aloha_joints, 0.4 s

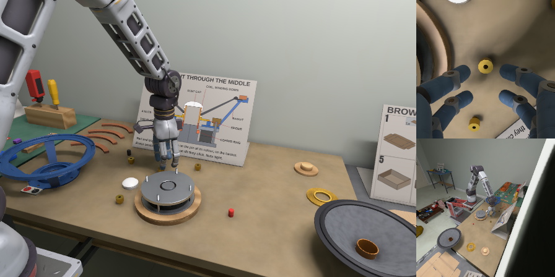R joints 19 27 115 0 38 -58, 771 -157 46, 0 0 -100, 77 64 0, 34, tips 18 -25 147, 18 25 146, -18 25 147, -18 -25 146. Torso joints 330. Base. Camera 108 -455 488, 87 22 -45, 26 -96 5
[0.324, 0.470, 2.013, -0.007, 0.659, -1.007, 0.27, 0.018, -0.025, 0.147, 0.018, 0.025, 0.146, -0.018, 0.025, 0.147, -0.018, -0.025, 0.146, 0.330, 0.000, 0.000, 0.000]

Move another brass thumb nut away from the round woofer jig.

[0.326, 0.490, 2.017, 0.003, 0.635, -1.013, 0.27, 0.018, -0.026, 0.147, 0.018, 0.025, 0.146, -0.018, 0.025, 0.146, -0.018, -0.025, 0.146, 0.330, 0.000, 0.000, 0.000]
